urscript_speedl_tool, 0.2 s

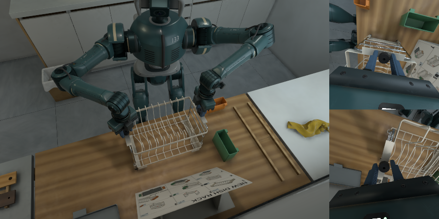R -144 764 411, 0 100 0, 68 0 73, 34. L 188 765 527, 0 100 0, 30 0 -95, 34. Base. Camera 1000, 2 82 57, 100 -3 0

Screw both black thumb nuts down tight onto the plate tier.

speedl(in_tool([0.000, 0.000, 0.000, 0.00, 0.00, -0.02]), a=5) # right
rq_move(255) # right
speedl(in_tool([0.000, 0.000, 0.000, 0.00, 0.00, -0.03]), a=5) # left
rq_move(255) # left
set_base([0.000, 0.000, 0.00])
